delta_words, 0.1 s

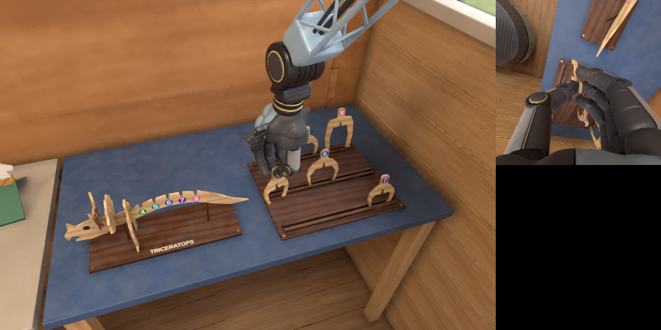R 66 560 595, -6 100 6, -56 -8 82, 1, tips 0 -10 175, 30 4 176, 0 14 180, -30 5 176. Camera 778, 0 68 73, 100 1 0

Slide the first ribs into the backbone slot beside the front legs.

R left 44 up 17 near 4 ccw 10 tipleft 1 close 1t500509496i500500500m500488496r500500500
